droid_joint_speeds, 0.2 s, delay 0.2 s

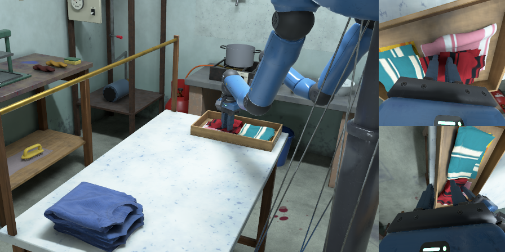R joints 2 16 94 18 -113 -39, 516 -165 106, -5 29 -95, -69 68 24, 41. L joints -27 25 70 1 -94 -58, 529 -18 33, 0 -2 -100, 100 9 0, 21. Torso joints 716. Base. Camera -674 1221 759, 70 -59 -39, -63 -77 5

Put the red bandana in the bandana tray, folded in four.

[0.00, 0.00, 0.00, 0.00, 0.00, 0.00, 0.57, 0.00, 0.01, -0.05, 0.00, 0.04, 0.00, 0.78, 0.000, 0.000, 0.000, 0.00]
